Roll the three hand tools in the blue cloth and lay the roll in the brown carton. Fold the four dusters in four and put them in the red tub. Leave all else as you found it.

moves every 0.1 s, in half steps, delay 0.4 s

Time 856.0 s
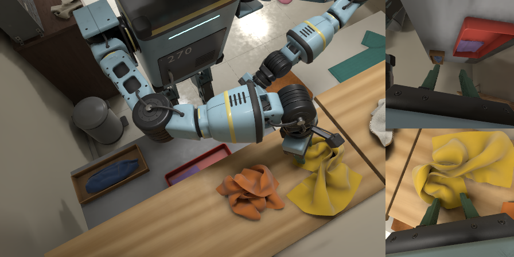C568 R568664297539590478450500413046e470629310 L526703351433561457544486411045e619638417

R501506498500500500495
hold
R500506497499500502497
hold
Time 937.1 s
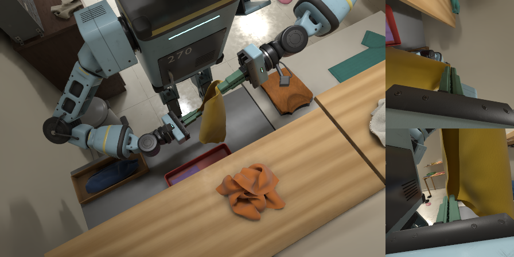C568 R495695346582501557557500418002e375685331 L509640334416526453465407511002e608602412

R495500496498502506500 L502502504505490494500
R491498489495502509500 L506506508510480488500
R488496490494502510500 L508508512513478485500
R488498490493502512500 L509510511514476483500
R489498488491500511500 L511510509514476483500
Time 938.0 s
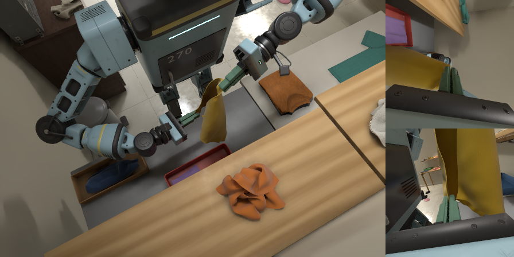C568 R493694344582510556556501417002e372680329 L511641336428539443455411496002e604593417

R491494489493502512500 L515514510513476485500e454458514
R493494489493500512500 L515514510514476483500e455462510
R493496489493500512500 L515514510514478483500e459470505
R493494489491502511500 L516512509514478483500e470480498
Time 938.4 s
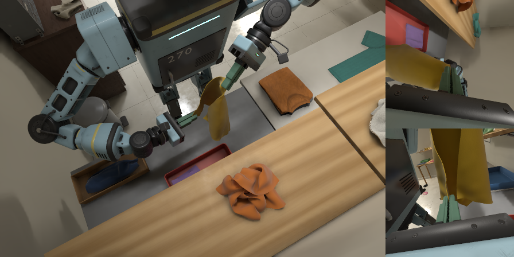C568 R491694342581521554556500417002e371674327 L513644339444553436446418478002e594581422

R495496491491502511500 L516516509514476483500e476486491
R495494491493500512500 L516514509511476483500e478488486
R495494491493500512500 L519514508513476485500e479490485
R496494492491502514500 L518514510515476492500e491500482
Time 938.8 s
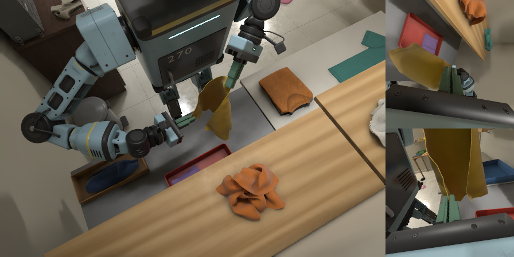C568 R489693340579532552555501417002e370669325 L517647341463565434443428461002e585573424

R496494492491502514500 L516518509517476499500e508512475
R496492492490502515500 L516518509519476503500e518518473
R498492490490502518500 L516518509519476505500e520522473
R496494492490502518500e511482483 L518522510520476507500e523524472
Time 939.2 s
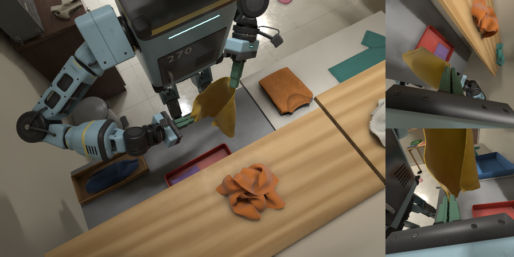C568 R488691337576542549554500416002e370665324 L521650343484575436444440443002e580570422

R496492492490502518500 L518524510520476507500e524528471
R496490489489502517500 L515522510519476505500e526528472
R498492490489502517500 L517526511519476505500e523532470
R498490490490502518500 L518526510519476505500e523532472
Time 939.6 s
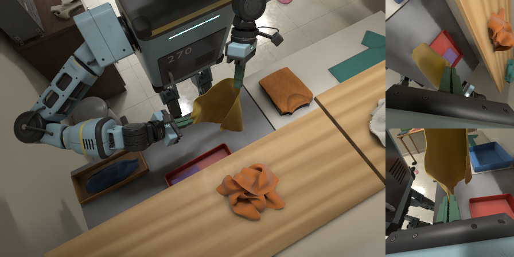C568 R487690336571554545553500415002e371662321 L524654345494583445456448426002e583574416

R496490492490502518500 L518526510519476505500e523532475
R498490490489502517500 L518526510519476505500
R499490492489502517500 L518526513518476507500
R499490492490502518500 L518526513518476507500
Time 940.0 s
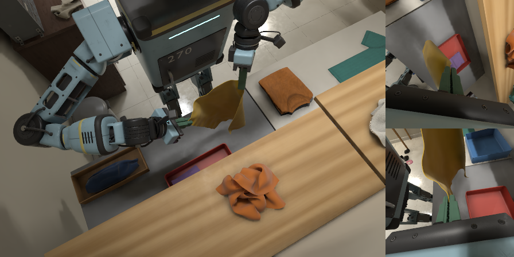C568 R486688334564566539552500414002e374660317 L528659347499591458473459413002e588580410

R499492492490502518500 L518526513518474507500
R501492490489502519500 L518526510516474509500
R502492491488502524500 L518526510512474510500
R505492494487504525500 L519526511511474512500
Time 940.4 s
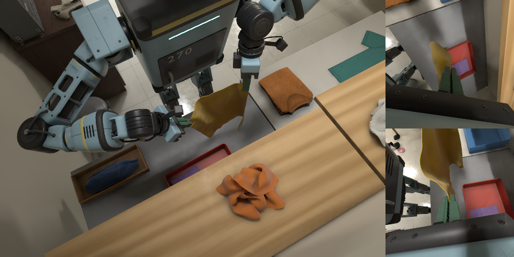C568 R486686332555577532550500414002e379658313 L532665350501596471492471405002e592586405

R508490496487504525500 L519526511511474512500
R511492496487504525500 L519528511511472512500
R512492495487504525500 L521528510511472512500
R513492497487502525500 L521528510511474512500e521518510
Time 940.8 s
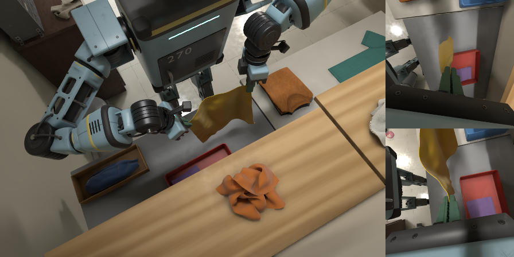C568 R485684330545586525549500413002e388656307 L535670352499598482510482402002e595590404

R513492497486502522500 L521528510509476511500e518514513
R507494498491502514500 L513516506505484507500e512512507
Le506506502
hold
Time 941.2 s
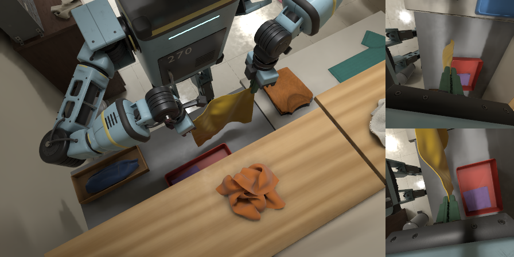C568 R488682329525596514546501411002e403653300 L540677354492599490534494406002e600595406

hold
hold
hold
hold
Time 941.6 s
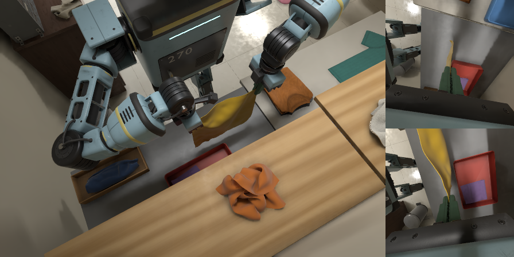C568 R489681328514599507545500411002e412650298 L543681356488599494545500411002e603597407

R500500500
hold
hold
hold
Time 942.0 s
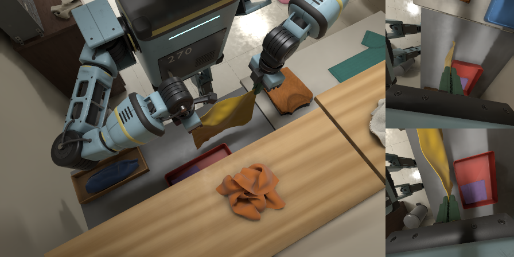C568 R489681328515599507545500411002e412649298 L543681356488599494545500411002e602597407

hold
hold
hold
hold
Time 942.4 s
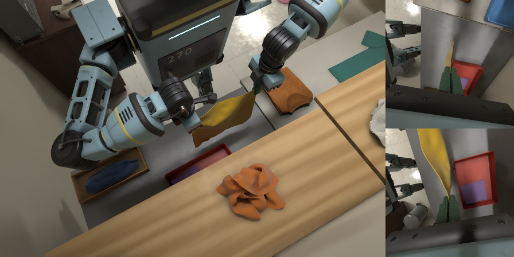C568 R489681328515599507545500411002e412649298 L543681356488599494545500411002e602597407

hold
hold
hold
hold
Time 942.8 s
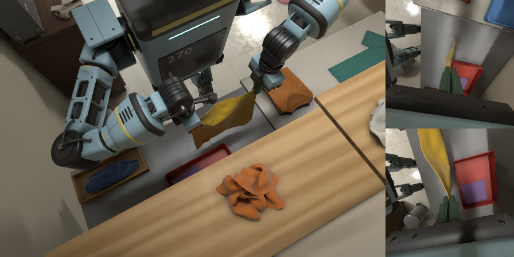C568 R489681328515599507545500411002e412649298 L543681356488599493545500411002e602597407

hold
hold
hold
hold
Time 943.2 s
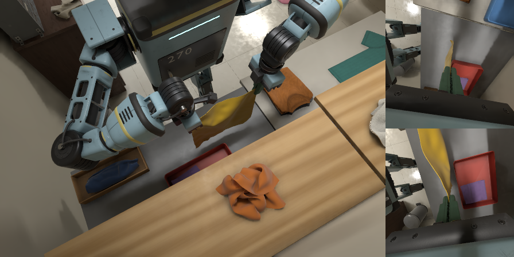C568 R489681328515599507545500411002e412649298 L543681356488599493545500411002e602597407

hold
hold
R503514490504500501500 L508516494506500500500
R505526481509500505500 L514530486510500501500
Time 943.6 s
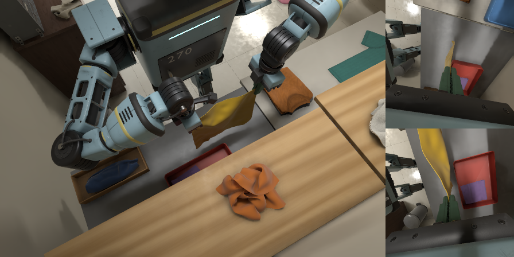C568 R489681328515599507545500411002e412649298 L543681356488599493545500411002e602597407

R504532483509500505500 L513536487512500502500
R501532493507500504500 L507534495510500501500
R495534506507502504500 L498534509509500502500
R490534515507502504500 L493532518507500504500
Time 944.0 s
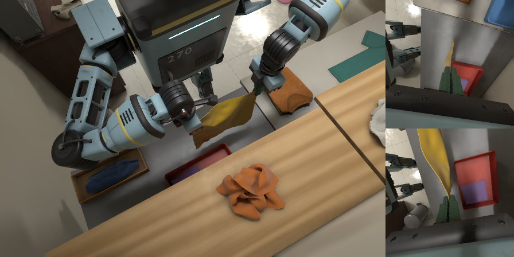C568 R490683327514599510545502411002e412650298 L544683355488599496545502411002e602598406

R488534521507500504500e491512505 L489532522507500504500
R488534524509500505500 L488532524507500504500
R488530524507500504500 L488532524507500504500
R487530525507500504500 L488530524507500504500e497510487
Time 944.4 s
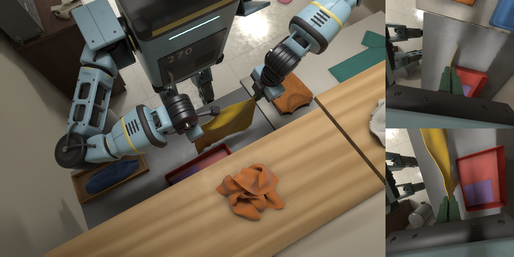C568 R490691326511598516545509411002e411655299 L545691355487599504545510411002e603603401

R487528525507500504500 L487528525507500504500
R487528525506500502500 L485526527507500504500
R487528528506500502500 L487528528507500504500e509528492
R488528527507500504500 L488528527506500502500e515540494
